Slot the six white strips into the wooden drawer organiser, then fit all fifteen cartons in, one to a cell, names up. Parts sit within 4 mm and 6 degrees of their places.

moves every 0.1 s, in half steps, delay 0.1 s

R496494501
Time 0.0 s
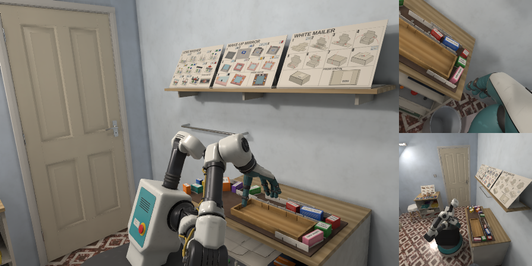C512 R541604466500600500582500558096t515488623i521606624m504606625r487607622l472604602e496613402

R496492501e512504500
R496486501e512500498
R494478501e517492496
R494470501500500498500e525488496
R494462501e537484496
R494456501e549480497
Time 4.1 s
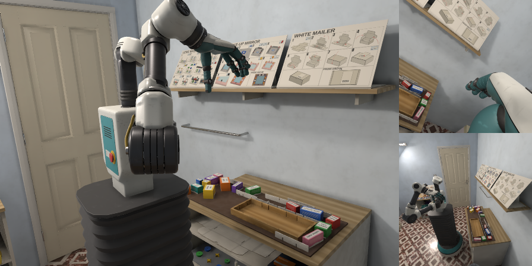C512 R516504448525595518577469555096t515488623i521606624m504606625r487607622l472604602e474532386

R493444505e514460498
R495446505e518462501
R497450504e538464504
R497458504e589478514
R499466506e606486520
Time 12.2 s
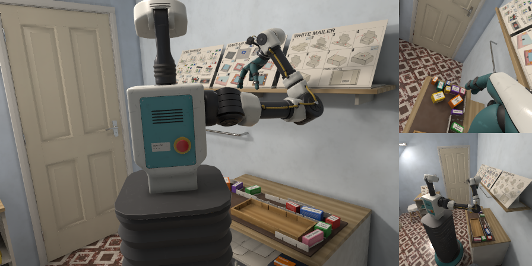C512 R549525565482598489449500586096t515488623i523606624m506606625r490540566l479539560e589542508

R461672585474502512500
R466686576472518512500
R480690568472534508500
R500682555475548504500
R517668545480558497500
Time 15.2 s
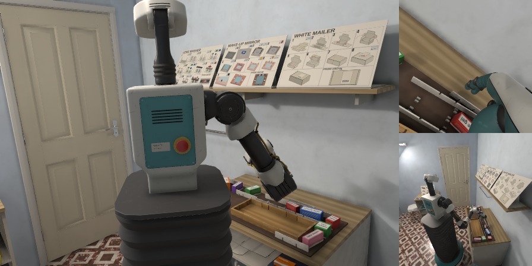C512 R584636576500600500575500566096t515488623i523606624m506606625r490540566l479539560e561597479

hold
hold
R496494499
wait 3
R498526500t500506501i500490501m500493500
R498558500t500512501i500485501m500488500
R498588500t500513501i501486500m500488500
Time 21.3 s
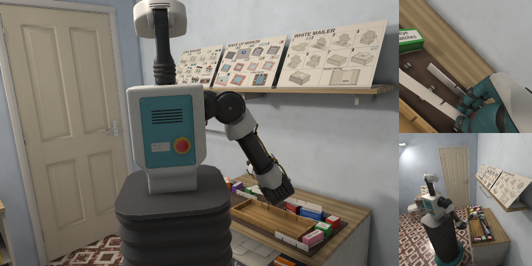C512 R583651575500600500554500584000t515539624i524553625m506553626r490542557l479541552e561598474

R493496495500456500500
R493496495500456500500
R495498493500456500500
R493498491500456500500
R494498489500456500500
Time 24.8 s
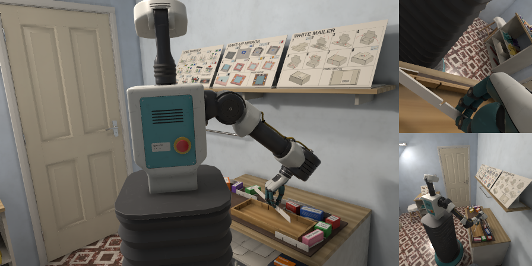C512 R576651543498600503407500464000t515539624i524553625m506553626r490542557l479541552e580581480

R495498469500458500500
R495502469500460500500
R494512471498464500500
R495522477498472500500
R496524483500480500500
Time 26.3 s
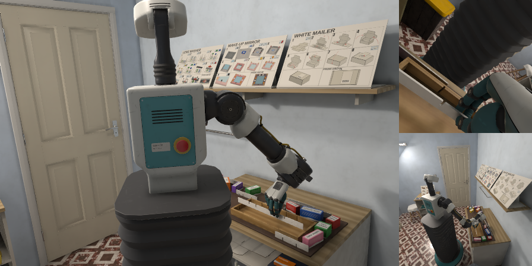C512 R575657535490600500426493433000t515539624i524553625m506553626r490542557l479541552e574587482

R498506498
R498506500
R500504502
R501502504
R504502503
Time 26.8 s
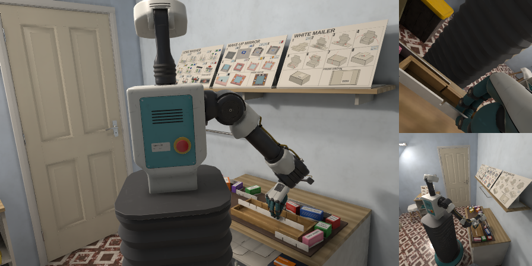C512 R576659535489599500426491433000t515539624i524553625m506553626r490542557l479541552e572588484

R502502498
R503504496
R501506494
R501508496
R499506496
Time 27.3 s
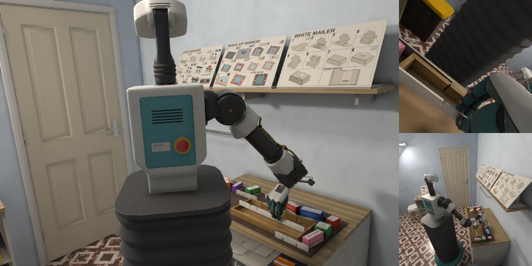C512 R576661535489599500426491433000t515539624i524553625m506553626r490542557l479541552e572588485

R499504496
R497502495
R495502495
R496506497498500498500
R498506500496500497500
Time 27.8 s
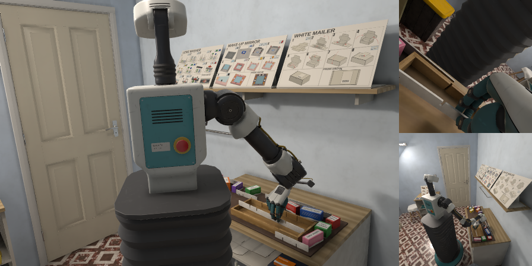C512 R576662534489599500426492433000t515539624i524553625m506553626r490542557l479541552e571589485

R500504500
Rt502508498r499501499l500501499
R498498498
hold
hold
R498502498
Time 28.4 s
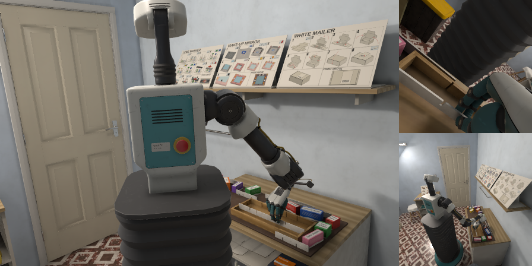C512 R576663534490599498426491433000t515539624i524553625m506553626r490543556l478542551e569590486

R498508498
R498512500
R498512500t502506498m500497499
Rt501502500i500499500m500499500
Rt500499500i500501500m500501500
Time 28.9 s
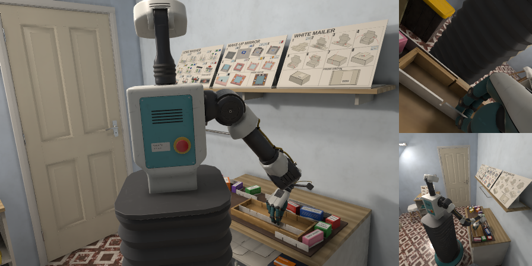C512 R576666535490599498426491433000t515539624i524554626m506553626r490543556l478542551e567591488

Rt500497500i500503500m500503500
Rt500495499i500506500m500505499
Rt500494500i500507500m500507500r500500503l500498504
Rt500497500i500504500m500505500r500499504l500499503
Rm500502500r500498507l501498506
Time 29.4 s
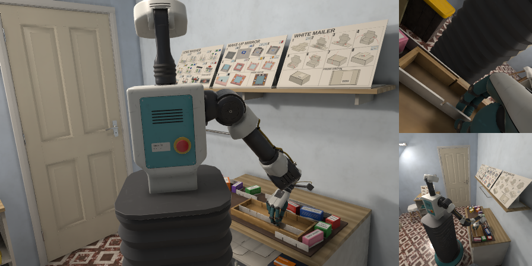C512 R576666534490599498426491433012t515533624i524560626m506560626r490542559l478540554e567591488

Rr500499504l500500503
Rr500501503l500500503
Rr500500502l500500502
Rr500500502
hold
Rr500500501l501500501
R498486500r500499501
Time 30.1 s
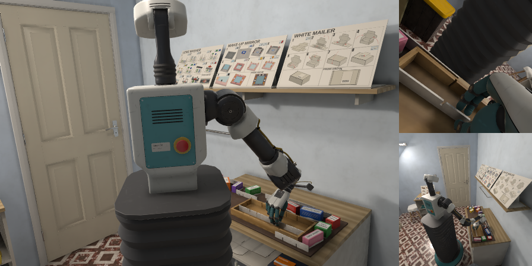C512 R576666534490599498426491433012t515533624i524560626m506561625r490541565l478540559e567591488

R498468500
R498448498r500499501l500499501
R498434498
R498434498
R498442498
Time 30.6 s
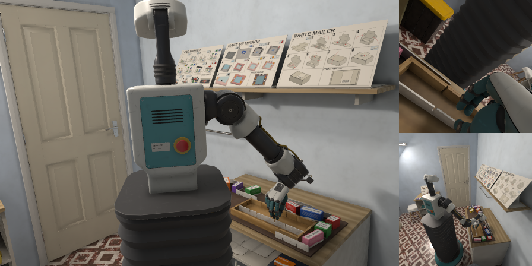C512 R576655534490600498426492433012t515533624i524560626m506560625r490540566l478539560e574586483

R498460500
R498478500
hold
hold
hold
B502497500
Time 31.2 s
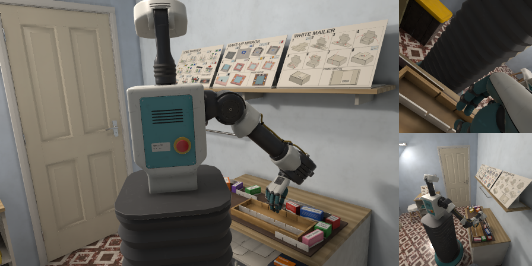C512 R576651534490599498426491433012t515533624i524560626m506560625r490540566l478539560e578584481

B508488499
B515480498
B516479498
B509487499
hold
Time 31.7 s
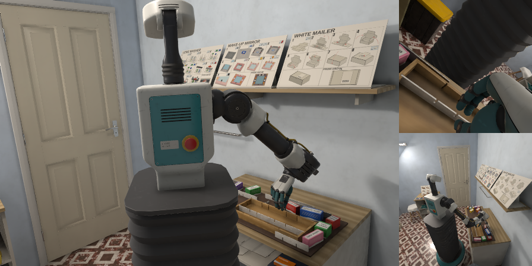C512 R585652541489599498426490433012t515533624i524560626m506560625r490540566l478539560e584584487

hold
hold
hold
hold
hold
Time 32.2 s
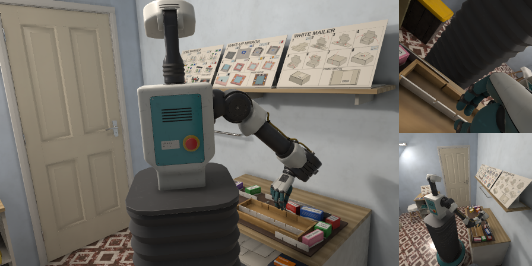C512 R583650539490599498426491433012t515533624i524560626m506560625r490540566l478539560e584584487

hold
hold
hold
hold
hold
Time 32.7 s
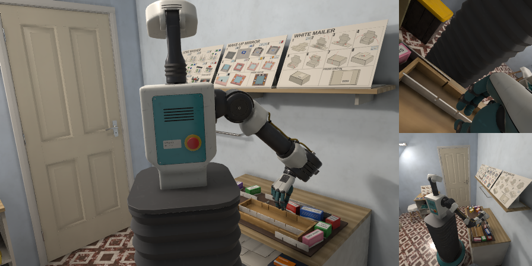C512 R583651540490599498426491433012t515533624i524560626m506560625r490540566l478539560e585584487

R501498506500510500500
R502498514500522500500
R503496523500534498500
R502496527500538498500
R502496529500542498500
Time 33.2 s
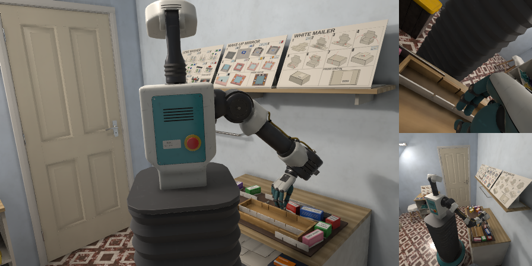C512 R584651543490600500415492448012t515533624i524560626m506560625r490540566l478539560e586582487

R502498529500542498500
R502498527500544498500
R502498527500544498500
R502498527502544498500
R502498527502542498500
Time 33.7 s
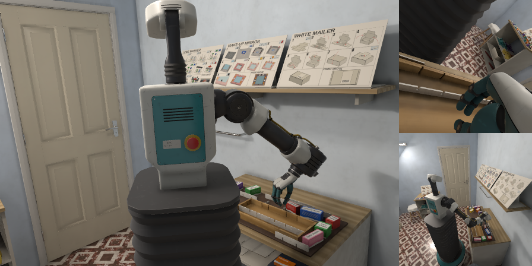C512 R585651551492600503401493484012t515533624i524560626m506560625r490540566l478539560e589579486

R504498525500542498500
R502498527500542500500
R502498527500544500500
R502498527500544498500
R502498527500544498500
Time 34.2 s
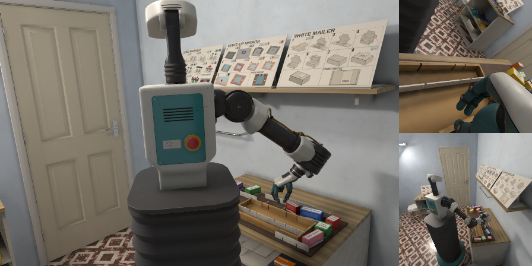C512 R586651557494600505401494516012t515533624i524560626m506560625r490540566l478539560e592576483

R502500525500542498500
R502500525500542500500
R502500525500544500500
R502500527500544500500
R502500525500544498500
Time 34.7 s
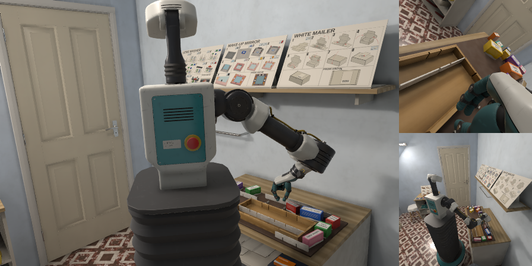C512 R588652563497600505413494549012t515533624i524560626m506560625r490540566l478539560e593574480

R502500525500542498500
R502498525498542498500
R502498527498542500500
R502500525500544500500
R502500525500544500500
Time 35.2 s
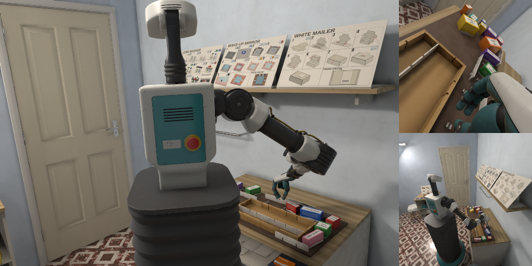C512 R589653569499600505435496576012t515533624i524560626m506560625r490540566l478539560e593576477

R504500525500544498500
R502498525498544500500
R502500525498544500500
R502500525500542500500
R504500525500542498500
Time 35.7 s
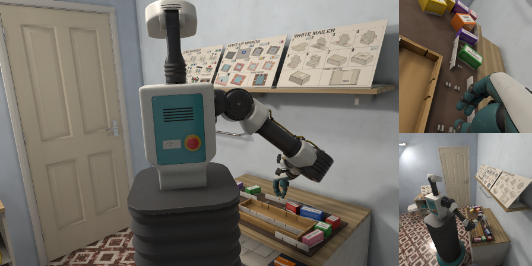C512 R591653574500600504466497594012t515533624i524560626m506560625r490540566l478539560e588582475

R504498525500544498500
R503498523498544500500
R503498523498544500500
R505498523500544500500
R505500523500544500500
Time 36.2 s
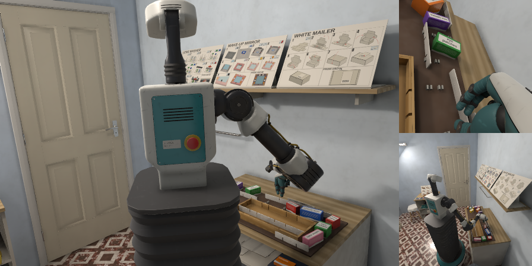C512 R592653580501600502500498600012t515533624i524560626m506560625r490540566l478539560e580590477

R505500523500544500500
R505498523498544500500
R505496523498542500500
R505498523500542500500
R505498523500544500500
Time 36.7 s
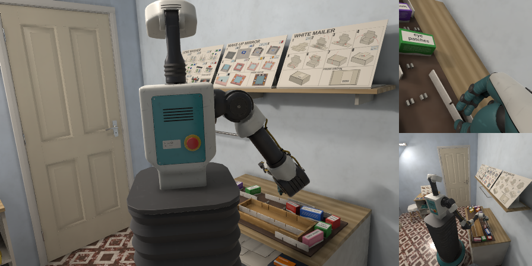C512 R594654585501600501535499594012t515533624i524560626m506560625r490540566l478539560e571596483

R505498523500544500500
R505498523498544500500
R505506521500542500500
R505514519500538500500
R504530515500530500500
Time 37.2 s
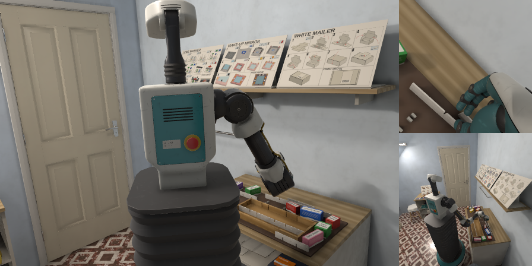C512 R595655591500600500564500576012t515533624i524560626m506560625r490540566l478539560e562599493

R502538510500522500500
R499530504
hold
hold
hold
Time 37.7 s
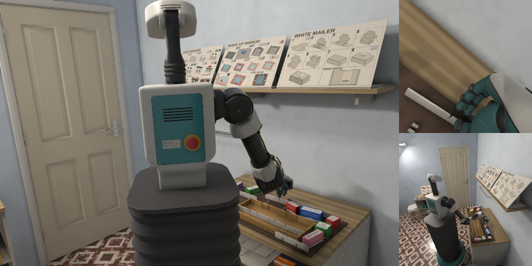C512 R596661592500600500572500570012t515533624i524560626m506560625r490540566l478539560e557600497

R498498498
R498500498
R498510498
R498520498
R498528500
R498528500
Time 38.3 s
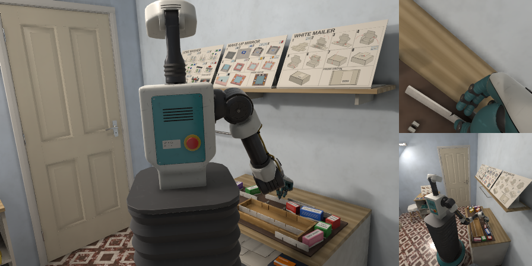C512 R596664592500600500571500570012t515533624i524560626m506560625r490540566l478539560e556600498

R498518500
R498506500500500500500
hold
Rt500505500i500494500m500495500
hold
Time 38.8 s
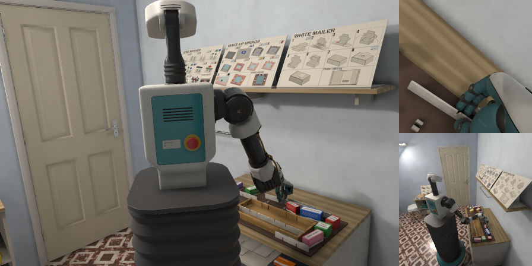C512 R596668592500600500571500570010t515534624i524559626m506560625r490540566l478539560e555600499

Rt500505500i500494500m500495500
Rt500505500i500494500m500494500
Rm500495500
Rt500502499i499497499m500499499
Rt501507497i499496498m499498498r500500499l501501498
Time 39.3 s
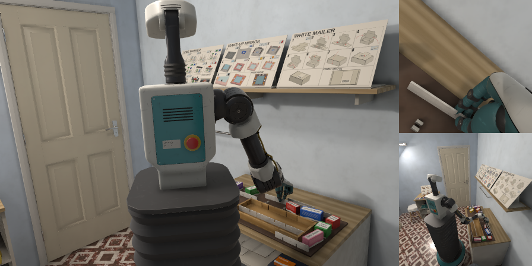C512 R596667592500600500571500570000t515538625i524553627m507553626r490540566l478539560e555600499

Rt501512495i498496497m499497497r500500497
Ri499498498l501500497
Rt502512496i499495497m500496498r500500497l501500497
R498480498i499495498m500494498r500500497
R498452498r500500497l500500498
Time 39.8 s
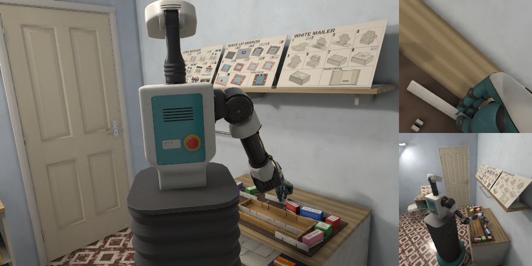C512 R596667592500600500571500570000t515540624i524552625m506554625r490540562l479539556e555600499

R499426496500492500500t500507498i499497499m500495498r500500497l500500498
R498416490500480500500l500500498
R496428483498468500500t501508498r500501498l500501498
R493454479498460500500t501510497i499496499r500501498l500501498
R493478477498456500500t501511497i499495499m499495498
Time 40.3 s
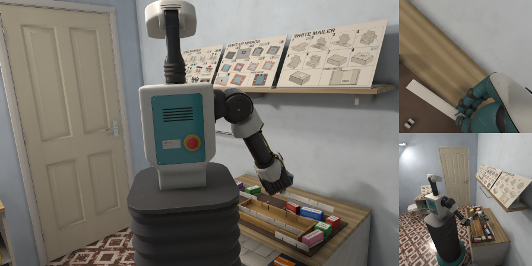C512 R596653590500600500561500579000t515539624i523552625m507553625r490540559l479540553e565598490

R493492477500454500500i499494498r500501498l500501498
R495494477500454500500
R495496477500454500500m499494497r500501499l500501499
R495496477500456500500
R495498477500456500500i499495498r499502499
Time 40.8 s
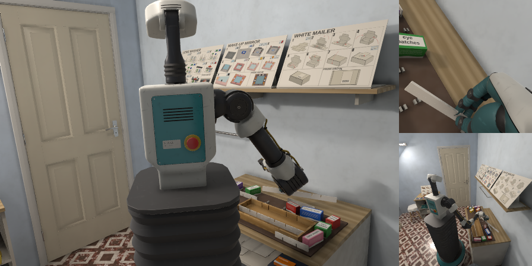C512 R595651585501600500528500596000t515539625i524552626m506553626r490541557l478541551e575593482

R495496477500456500500
R496496475500456500500
R496496475500456500500
R496498475500456500500
R496498475500456500500
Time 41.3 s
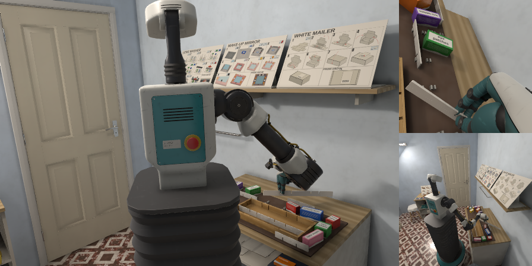C512 R594651579502600500493500600000t515539625i524552626m506553626r490543556l478542551e584585477

R496496475500454500500
R496496475500454500500
R496496475500454500500
R494496473498456500500
R496496473498456500500
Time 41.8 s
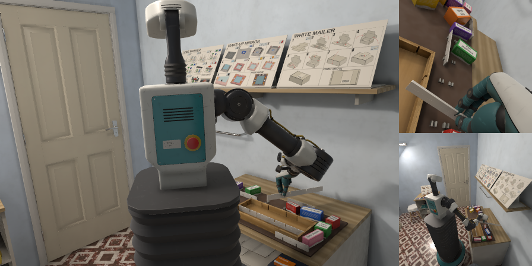C512 R593651573502600501454500589000t515539625i524552626m506553626r490543556l478542551e591578477

R496496473500456500500
R496496475500454500500
R496496473500456500500
R496496473500454500500
R496498473500456500500
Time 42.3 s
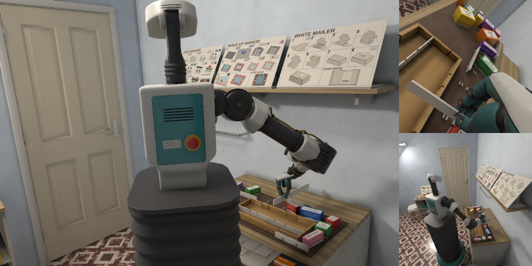C512 R593651567501600502428500570000t515539625i524552626m506553626r490543556l478542551e594574479

R496496473500454500500
R496496471500456500500
R496496471500456500500
R496498471498456500500m500493496
R496498473498456500500
